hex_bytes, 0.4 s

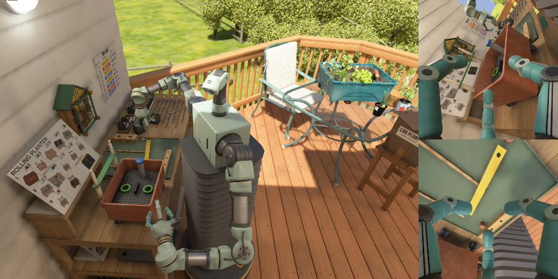R -437 981 1407, 2 100 -3, 100 -2 8, 50, tips 0 -33 134, 29 16 134, -29 16 134. L -218 922 685, -31 0 95, 82 50 27, 67, tips 0 42 146, 36 -21 147, -36 -21 146. Base. Camera 1999, 0 61 79, 100 -1 0

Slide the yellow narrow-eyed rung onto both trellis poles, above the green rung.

86B803C4F81F8337B5A51800800800800800800800800800800800800800800800866800800800800800800800800800800800800
